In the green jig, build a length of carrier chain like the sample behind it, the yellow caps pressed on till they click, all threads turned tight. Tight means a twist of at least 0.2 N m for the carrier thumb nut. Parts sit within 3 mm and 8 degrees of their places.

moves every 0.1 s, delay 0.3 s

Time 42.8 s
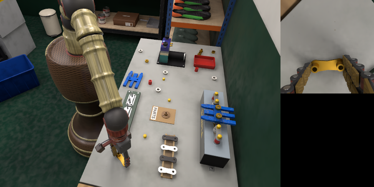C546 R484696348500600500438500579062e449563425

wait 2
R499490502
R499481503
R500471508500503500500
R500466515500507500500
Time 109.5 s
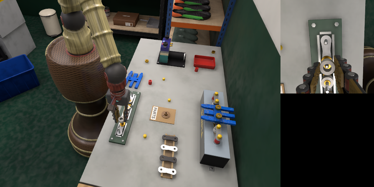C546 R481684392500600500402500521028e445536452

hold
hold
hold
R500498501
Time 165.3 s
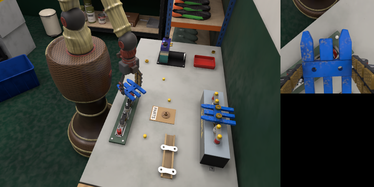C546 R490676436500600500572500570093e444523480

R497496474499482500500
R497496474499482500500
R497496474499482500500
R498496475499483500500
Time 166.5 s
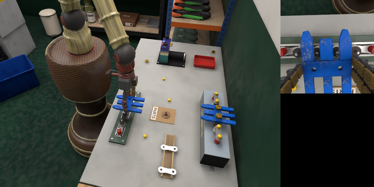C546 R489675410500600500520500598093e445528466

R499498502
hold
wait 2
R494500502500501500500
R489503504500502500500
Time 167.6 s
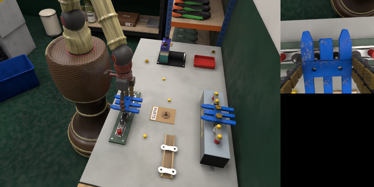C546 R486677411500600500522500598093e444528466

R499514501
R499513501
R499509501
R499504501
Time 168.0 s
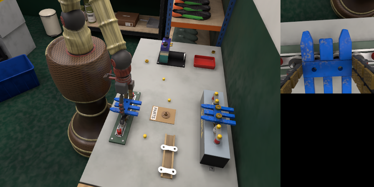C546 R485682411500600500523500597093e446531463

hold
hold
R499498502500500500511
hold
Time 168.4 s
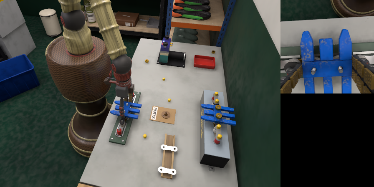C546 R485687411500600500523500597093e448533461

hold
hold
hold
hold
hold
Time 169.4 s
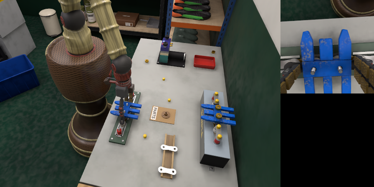C546 R485687411500600500523500597104e448533461

R509476491500499500460
R517489484500499500460
R527499474500499500500
R533503468
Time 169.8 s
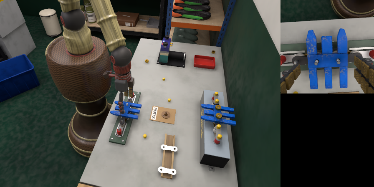C546 R485676410500600500523500597104e444528465

R536503466500499499460
R536502466499498499460
R535501466499498499460
R535501466499498499463
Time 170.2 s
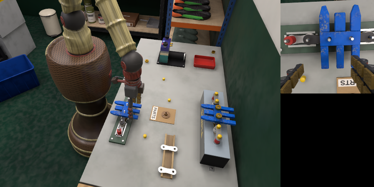C546 R498676398499600501521499598089e450533459

R536502465
R536504466499499500500
R535506466499498500500
R534508467
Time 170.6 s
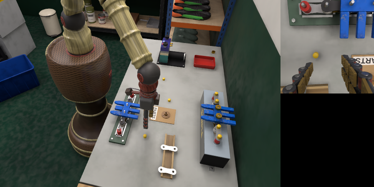C546 R514678383500600501518499598053e460543449

R531509470499499499500
R527509475
R519506483499499499500
R511503490
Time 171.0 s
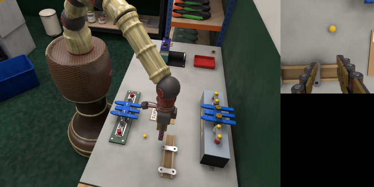C546 R529682368499600501517499599039e469558440

R504499496
R500498500
R499497501499500499500
R499498501
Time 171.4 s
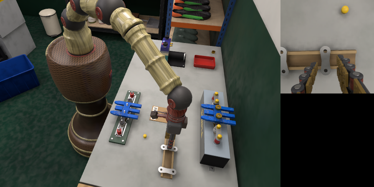C546 R537685361499600501516499599039e475570434

hold
R499500501
R499504500
R499510500500501500500
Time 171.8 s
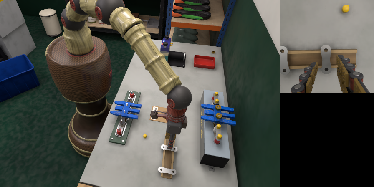C546 R537685361500600500516500599039e475570434

R499516500500502500500
R499518499
R499515500
R499509501
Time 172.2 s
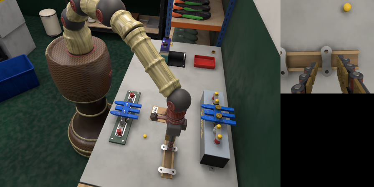C546 R537688361500600500517500599039e475572433

R499503502
hold
hold
R499498501500501500461
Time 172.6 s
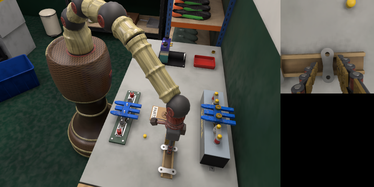C546 R537695360500600500517500598039e476576432

hold
hold
hold
hold
hold
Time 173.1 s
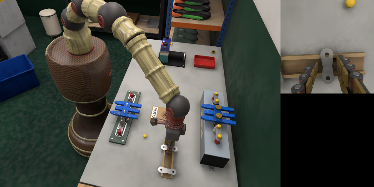C546 R537695360500600500518500598039e476577432

hold
hold
hold
hold
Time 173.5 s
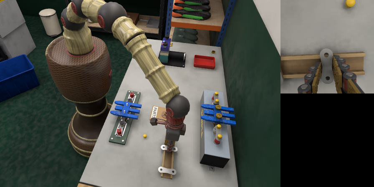C546 R537695360500600500518500598022e476577432

hold
hold
R499488502500499500500
R497479503500497500500
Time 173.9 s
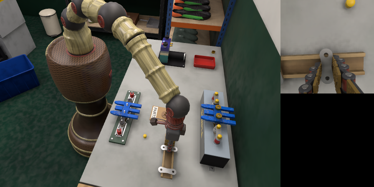C546 R537695360500600500518500598021e476577432

R489472507500492499500
R480473511500487500500
R475476513500483500500
R474482514500481500500
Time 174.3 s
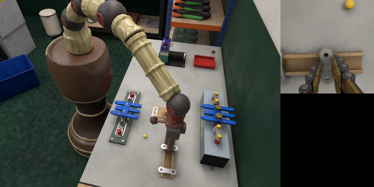C546 R536691360500600500516500599021e476574433

R474486514500480501500
R475488514500480501500
R475490515500481501500
R474492515500481500500
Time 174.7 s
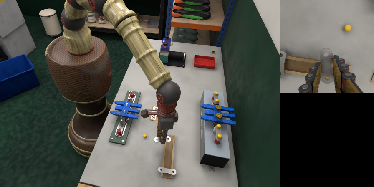C546 R527682365501600500493500600021e469560437

R474493515500481500500
R474495515501481500500
R474496514500481501500
R474497514500481501500
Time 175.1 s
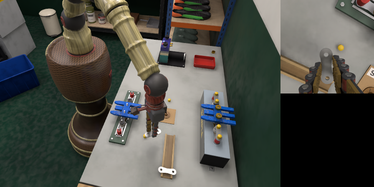C546 R516678371500600499464501593021e463551442

R474497514500481500500
R474498515500480500500
R474497515500480501500
R474497515500481501500
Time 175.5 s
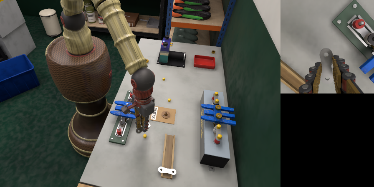C546 R505677377500600500439501579021e456544446

R474497514500481500500
R474497514500481500500
R474498515500481501500
R475498514500481501500
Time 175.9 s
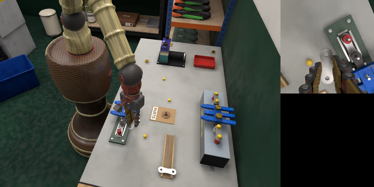C546 R495677383500600500419500558021e451539449

R480497511500485500500
R486497509501489500500
R492498505
R497498502500498501500
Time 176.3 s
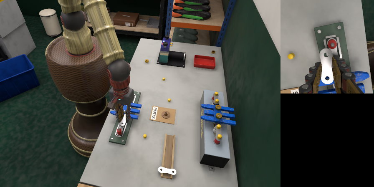C546 R484677388500600500406500533021e445534453

R499499501
hold
R499498500
R498500497
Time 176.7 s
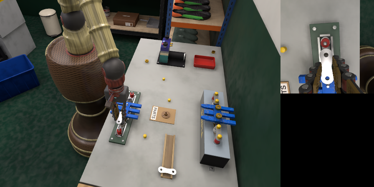C546 R480677390500600500403500523021e443533454

R498503493
R498506492
R499508494
R499509498
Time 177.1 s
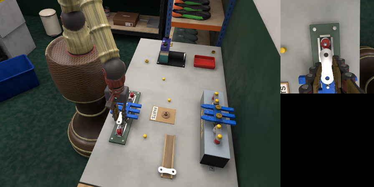C546 R480677390500600500403500523021e443533454

R499508500
R500507501
R499508502
R499508501
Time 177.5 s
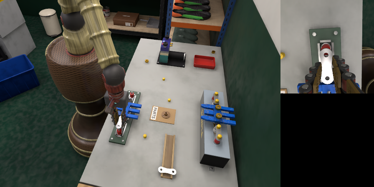C546 R479681387500600501403499523021e444536450

R499510501
hold
hold
hold
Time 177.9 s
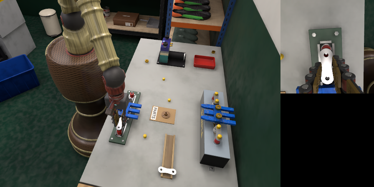C546 R480684387500600500403500523021e445538449

hold
R499498502
hold
R499499501500500500513
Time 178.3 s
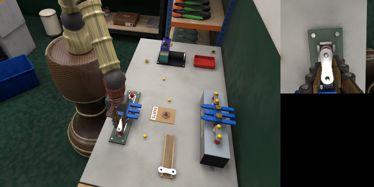C546 R480687387500600500403500523021e445539448

hold
hold
hold
hold
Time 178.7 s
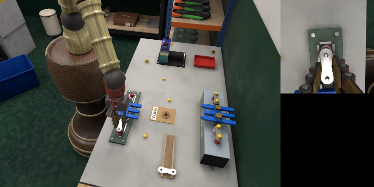C546 R479687387500600500403500523021e445539448

R500498501
hold
hold
hold
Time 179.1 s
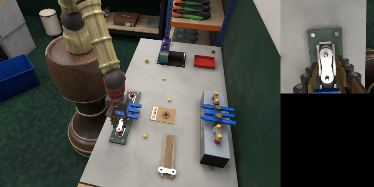C546 R479687387500600500403500523034e445539448

R499489501
R500480501500500500505
R504475496500504499500
R509479491500509500500
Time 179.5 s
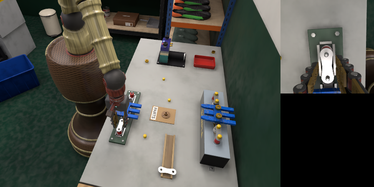C546 R480686387500600500403500523034e445539448

R516487484500513500500
R520498481500517500500
R521502479500519500500
R521501479500519500500
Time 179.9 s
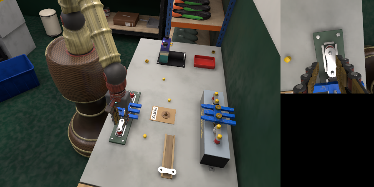C546 R482678384500600500405500531035e444536451

R521499479500518499500
R521498479499518499500
R521498480499519500500
R521498480500519500500
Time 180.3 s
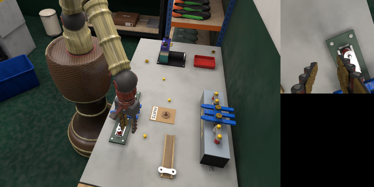C546 R492679374500600501417499556039e450542445

R521499479500519499500
R521498478499518499500
R521498479499518499500
R522498480499519500500
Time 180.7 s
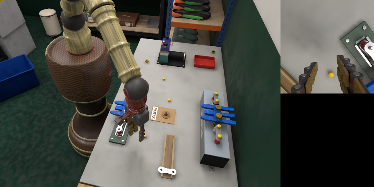C546 R502679365499600501436499577039e455549439

R522499480499519500500
R521500479499518499500
R520501479500518499500
R520502479500519499500
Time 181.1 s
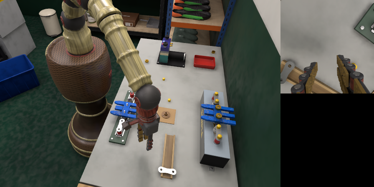C546 R511679356499600500460499592039e460557434

R521504479499519500500
R521506479499519500500
R522507480499518499500
R520507481499517499500
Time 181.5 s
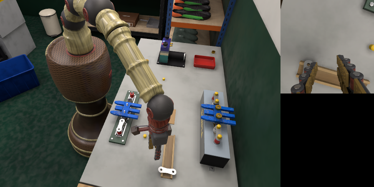C546 R521680346500600501487499599039e466569428

R515505485499514499500
R510503491500509499500
R504499497500504499500
R500498501499501500500
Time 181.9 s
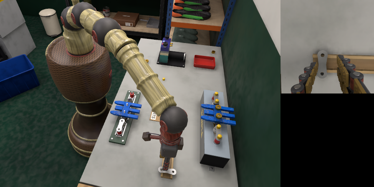C546 R530684337500600500513500599039e471587422

hold
hold
hold
hold
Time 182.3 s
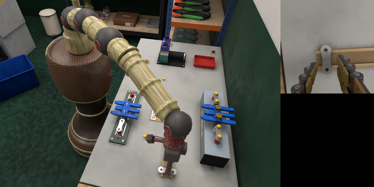C546 R532685335500600500519500598039e473595420

hold
R497497503
hold
hold
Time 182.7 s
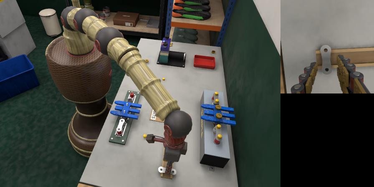C546 R532685335500600500519500598039e473595420

hold
hold
R499504502
R499511501
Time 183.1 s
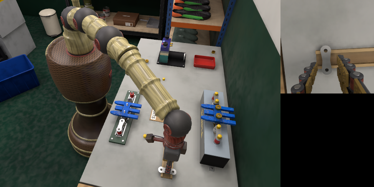C546 R532685335500600500519500598039e473594420

R499517501500499500500
R499518500
R498514501
R498509502
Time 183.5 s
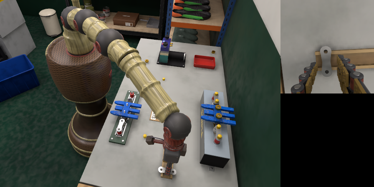C546 R532689335500600500519500598039e473597420

R498502503
hold
hold
R498498502500500500461
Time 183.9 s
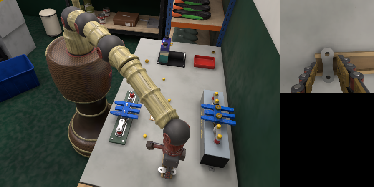C546 R532695334500600500518500598039e474603419

hold
hold
R498498503
hold
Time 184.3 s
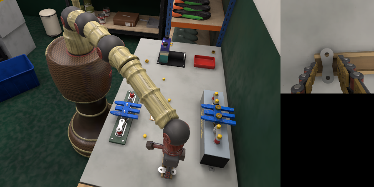C546 R532695334500600500518500598039e474603419

hold
hold
hold
hold
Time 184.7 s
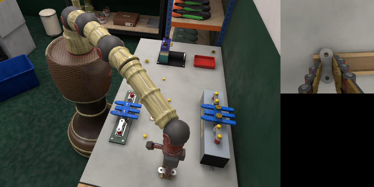C546 R532695334500600500518500598022e474603419

hold
hold
hold
hold
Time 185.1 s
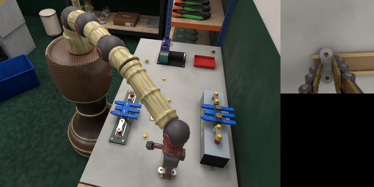C546 R532695334500600500518500598021e474603419

hold
R498497504
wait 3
R498488503
R497479505500499499500
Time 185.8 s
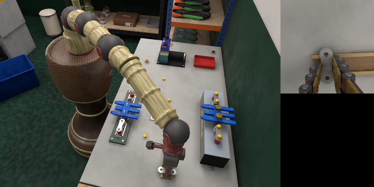C546 R532695334500600500518500598021e474602419

R494471514499495499500
R489471525500491500500
R486471534500487500500
R484476540500484501500
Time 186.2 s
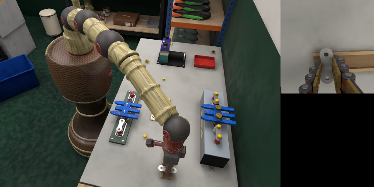C546 R532690335500600500517500599021e473598420

R482482544500482501500
R482487546501481501500
R482491546501481501500
R482494546501481501500
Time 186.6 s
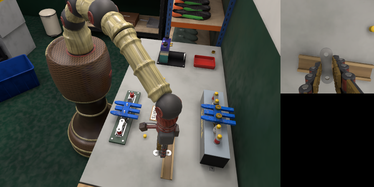C546 R526680350501600499496501600021e469572428

R482496546501481500500
R482497546501481500500
R482497546501482501500
R482497546501482501500
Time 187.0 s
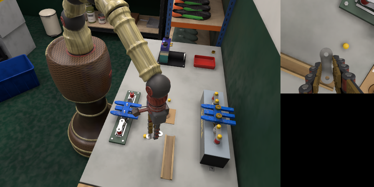C546 R518677369500600499468501595021e464554440

R482497546501481500500
R482496546500481500500
R483496545500481500500
R483497546501481501500
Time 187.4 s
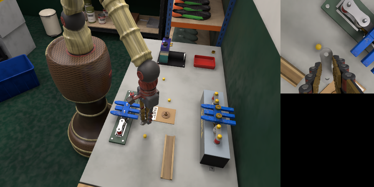C546 R511677389500600499443501582021e459542451

R482498546501481501500
R482498546501482500500
R482498546501482500500
R482498545500481500500
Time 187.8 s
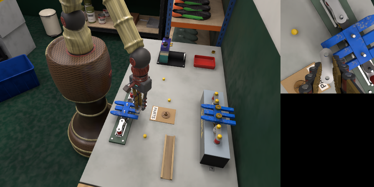C546 R503676408500600499422501563021e454533462

R482499544500482501500
R484500542501483501500
R487500533501486500500
R491499522501491500500
